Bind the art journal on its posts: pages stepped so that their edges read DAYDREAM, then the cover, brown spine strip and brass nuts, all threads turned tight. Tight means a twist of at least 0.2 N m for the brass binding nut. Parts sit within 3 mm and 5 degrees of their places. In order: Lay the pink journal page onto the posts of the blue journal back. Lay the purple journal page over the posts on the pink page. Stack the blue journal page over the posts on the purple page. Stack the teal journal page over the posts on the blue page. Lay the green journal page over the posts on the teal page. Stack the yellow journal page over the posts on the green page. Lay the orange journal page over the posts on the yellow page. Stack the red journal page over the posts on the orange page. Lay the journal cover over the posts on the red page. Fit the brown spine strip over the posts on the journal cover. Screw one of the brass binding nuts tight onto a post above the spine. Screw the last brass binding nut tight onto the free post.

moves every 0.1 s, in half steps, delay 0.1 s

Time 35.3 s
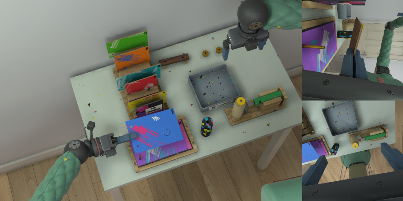C567 R562843438500600500595500530110e685816441 L475905388593515533519402491002e392846258

L506540483475496507500
L506540487483498506500
L503524492
L502506498
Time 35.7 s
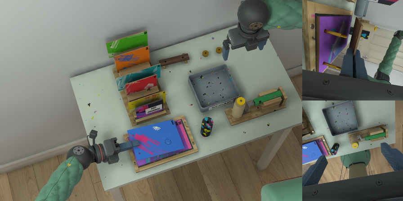C567 R563843438500600500595500530110e685816441 L476913385592525531524403508002e392846258

hold
hold
L502498498500498498500
L503504496501498496500
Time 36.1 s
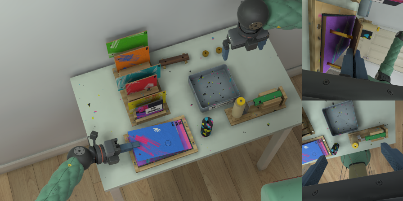C567 R562843438500600500595500530110e685816441 L476914385592525531524403508002e392846258

L502508498503498494500
L502510498503500492500
L502512500503500490500
L502512500503500490531
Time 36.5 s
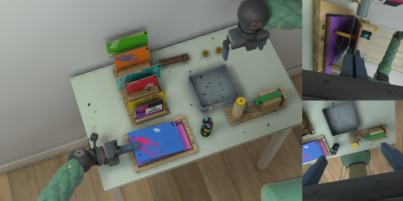C567 R562843438500600500595500530110e685816441 L476916385592520533519402507002e391848260

L502508498503500494500
L502500498
hold
hold
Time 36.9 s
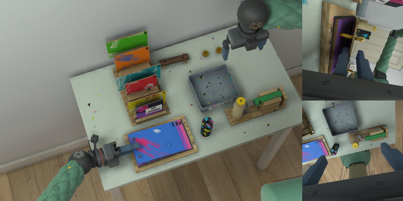C567 R562843438500600500595500530110e685816441 L476918385593516533515401505033e391849261

hold
hold
hold
L479496489
L454494482502500500482
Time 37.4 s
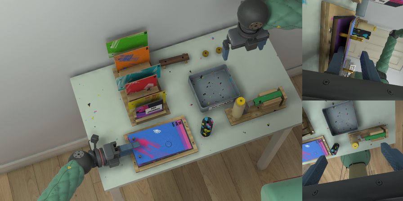C567 R562843438500600500595500530110e685816441 L474918384593516533515401505033e391848259

L443492486508500501500
L448490497514502504500
L463488519523502507500
L479484537533502511500e495506540
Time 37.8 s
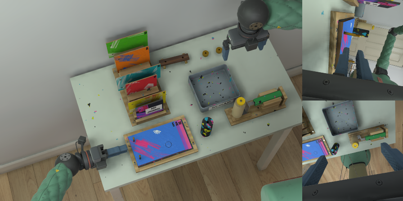C567 R562843438500600500595500530110e685816441 L463916385593515534518402494015e392847256

L488484545535504511500e493506548
L490482545535504511500e494506546
L490484543535502509500
L490484541537502509500
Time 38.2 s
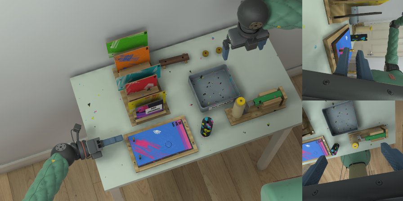C567 R562843438500600500595500530110e685817441 L460914395593512535524408468015e391848264

L488484541535502511500
L490484543535502511500
L490484543537502511500
L490484543535502509500
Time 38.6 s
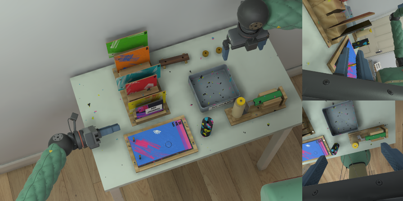C567 R562843438500600500595500530110e685817441 L457911404593510536530423444015e390850271

L490482545535504509500
L488484543535502511500
L488484541535502511500
L488484541537502511500e501512551
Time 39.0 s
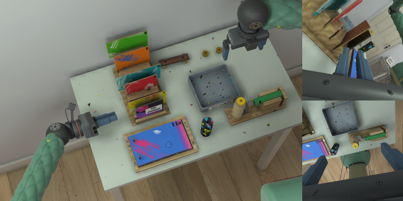C567 R562843438500600500595500530110e685817441 L454908414593507536533442425015e391853278

L490484543537502511500
L490482543535502509500
L490484543535504509500
L490484543535504511500
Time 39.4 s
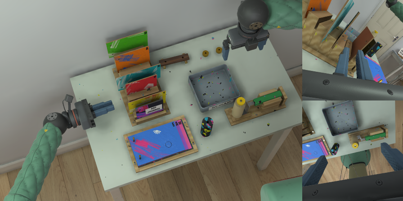C567 R563843438500600500595500530110e685817441 L452905424593503536535468412015e391855286

L490484541535502511500
L490484541537502509500
L500484546535502509500
L512484546531502510500e510516560
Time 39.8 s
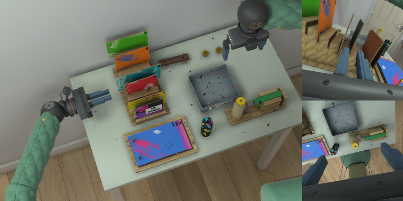C567 R562843438500600500595500530110e685817441 L450903434594501534534495406015e392859295

L531488539523502507500e511516556
L545492528512500504500e510516546
L552496519e508512533
L548496515
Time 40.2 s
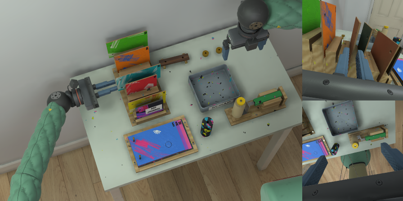C567 R562843438500600500595500530110e685816441 L458901441594500533533506406015e394861302

L531498508
L510496501
L502496498
hold
L502496498500500500485
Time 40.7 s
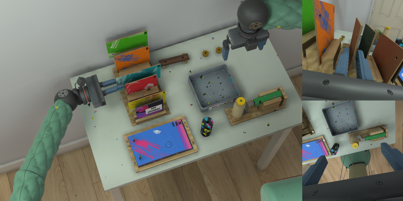C567 R562843438500600500595500530110e685816441 L462901442594500534533506406015e394861303

hold
hold
hold
L502492498
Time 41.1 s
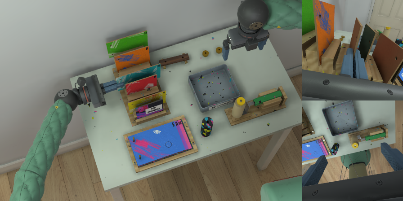C567 R563843438500600500595500530110e685816441 L462901442594500534533506406002e394861303

L502466498
L502434498
L502406498e496470501
L504394499e496466501
